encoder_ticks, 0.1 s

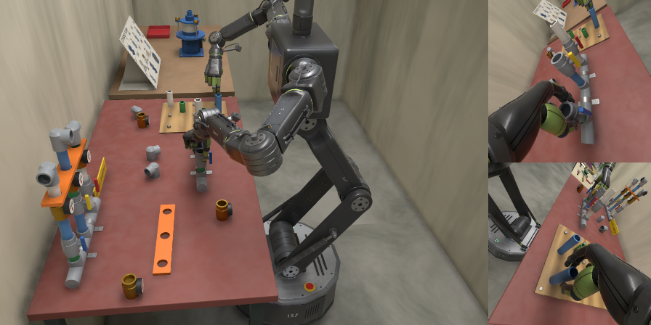R joints 61 99 -92 93 135 -63 -106, 271 -478 869, 0 0 -100, 19 98 0, 34, tips 15 22 124, 24 71 126, 6 71 126, -10 40 66, -22 39 60. L joints 71 59 -92 128 68 -45 7, 356 111 897, -1 -1 -100, -42 91 0, 33, tips 15 -24 124, 24 -72 125, 6 -74 125, -10 -43 56, -22 -42 51. Torso joints 440. Base. Camera 352 1321 1702, -10 -82 -57, -99 10 2
2742,3171,1007,3109,3588,1327,839,34,15,22,124,24,71,126,6,71,126,-10,40,66,-22,39,60,2858,2719,1003,3500,2820,1540,2122,33,15,-24,124,24,-72,125,6,-74,125,-10,-43,56,-22,-42,51,440,0,0,2048

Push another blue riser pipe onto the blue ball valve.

2742,3171,1007,3109,3587,1327,839,34,15,23,125,24,71,126,6,71,126,-10,40,65,-21,39,60,2857,2720,1003,3499,2821,1541,2122,18,17,-43,119,23,-62,123,6,-65,122,-11,-43,56,-21,-41,51,440,0,0,2048
